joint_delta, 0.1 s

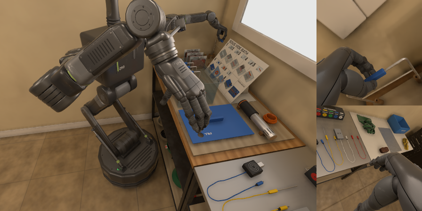R joints 109 41 -65 78 -108 97 -148, 569 -264 428, 0 0 -100, 100 0 0, 96, tips 15 -12 123, 21 106 124, 4 106 125, -13 107 122, -28 104 102. L joints 90 103 -81 52 89 -49 -4, 253 885 219, 12 13 -98, -67 -73 -18, 7, tips 15 -35 125, 23 -57 126, 7 -57 126, -10 -41 57, -21 -41 52. Torso joints 281. Base. Camera 707 -554 719, -45 60 -66, 78 62 4

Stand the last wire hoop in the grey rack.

R498501500501500499500500 L542576539632480423486493t501486495i499508497m499507497r500498499l500500499 T501 B500500500
